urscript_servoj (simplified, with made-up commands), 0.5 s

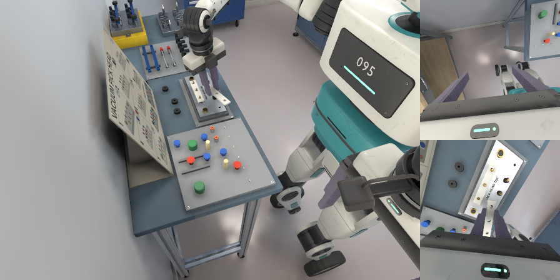R joints 110 66 -112 111 -80 92 -66, 378 -338 79, -15 -4 -99, -93 -32 16, 23. L joints 143 61 -115 119 -58 99 -125, 339 274 249, 0 0 -100, 0 -100 0, 128. Torso joints 360. Base. Camera 568 323 653, -16 -60 -78, -95 30 -4
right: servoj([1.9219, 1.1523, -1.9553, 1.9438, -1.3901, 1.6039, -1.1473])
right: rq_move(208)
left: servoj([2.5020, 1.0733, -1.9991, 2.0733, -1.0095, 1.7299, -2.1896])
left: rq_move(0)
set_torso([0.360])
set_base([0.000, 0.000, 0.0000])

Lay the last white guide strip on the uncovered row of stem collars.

right: servoj([1.8933, 1.3196, -1.9667, 1.7954, -1.4234, 1.6562, -1.1112])
right: rq_move(224)
set_base([0.000, 0.000, -0.0001])
